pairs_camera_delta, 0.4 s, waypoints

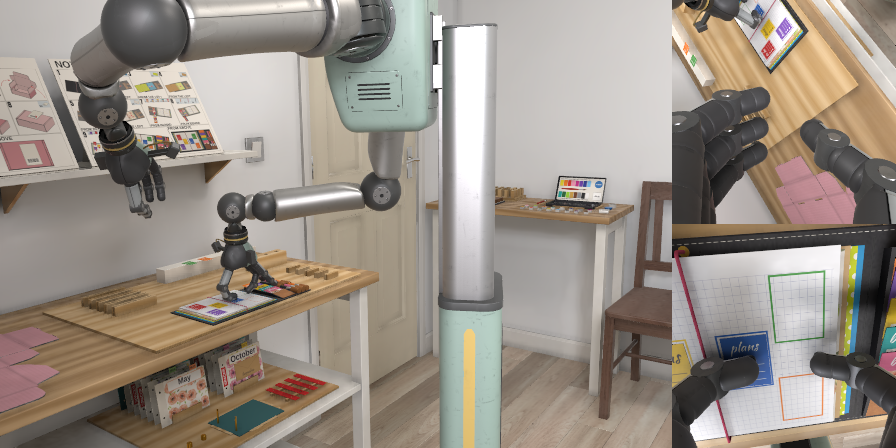R -239 183 1644, 4 95 31, 62 -27 74, 33, tips 0 -26 129, 23 101 131, 0 25 131, -23 98 133. L -362 -41 1244, 10 66 74, 7 74 -67, 22, tips 0 21 145, 23 -19 146, 0 -19 146, -23 -19 147. Base. Camera 1300, -3 -98 -19

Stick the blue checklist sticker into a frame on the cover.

R: position x=-3 y=-6 z=+7 rotation rx=+0.2 ry=+0.1 rz=-0.4 grip=+4 thumb thumb_x=+0 thumb_y=-3 thumb_z=+1 index index_x=+0 index_y=+2 index_z=-2 middle middle_x=+0 middle_y=+0 middle_z=+0 ring ring_x=+0 ring_y=+4 ring_z=-4 | L: position x=+0 y=+0 z=+1 rotation rx=-0.1 ry=+0.0 rz=+0.0 grip=-1 thumb thumb_x=+0 thumb_y=+0 thumb_z=+0 index index_x=+0 index_y=+0 index_z=+0 middle middle_x=+0 middle_y=-1 middle_z=+0 ring ring_x=+0 ring_y=+0 ring_z=+0 | base forward=+0 left=+0 turn_left=+0.0
